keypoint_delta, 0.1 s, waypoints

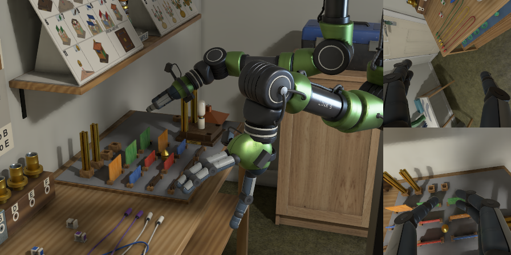R -117 610 1714, -74 60 31, 38 -2 93, 31, tips 0 -25 146, 12 24 147, -12 24 146. L 33 518 931, -62 71 -33, 63 71 33, 126, tips 0 75 145, 12 -74 147, -12 -74 147. Base. Camera 790, 0 37 93, 100 0 0

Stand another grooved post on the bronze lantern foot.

R406517424499495509497494501t500500500i500499500m500499500 L500500500501500499500500500 B500500500
